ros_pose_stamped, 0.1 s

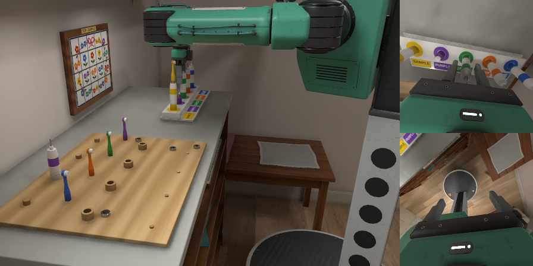R 302 -159 336, 0 0 -100, 0 -100 0, 110. L 625 42 103, -1 -1 -100, 38 -92 0, 42. Base. Camera -154 1152 426, 49 -79 -38, -85 -53 2
right_pose: {position: {x: 0.3021, y: -0.1585, z: 0.3363}, orientation: {x: 1.000, y: 0.000, z: -0.001, w: 0.000}}
right_gripper: {position: 0.1100}
left_pose: {position: {x: 0.6254, y: 0.0416, z: 0.1029}, orientation: {x: 0.981, y: 0.194, z: -0.004, w: 0.002}}
left_gripper: {position: 0.0419}
base: {forward: 0.0000, left: 0.0000, turn_left: 0.000}

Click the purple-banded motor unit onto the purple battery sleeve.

right_pose: {position: {x: 0.3021, y: -0.1584, z: 0.3362}, orientation: {x: 1.000, y: 0.000, z: -0.001, w: 0.000}}
left_pose: {position: {x: 0.6528, y: 0.0600, z: 0.1162}, orientation: {x: 0.981, y: 0.195, z: -0.003, w: 0.003}}
base: {forward: -0.0001, left: 0.0001, turn_left: 0.000}
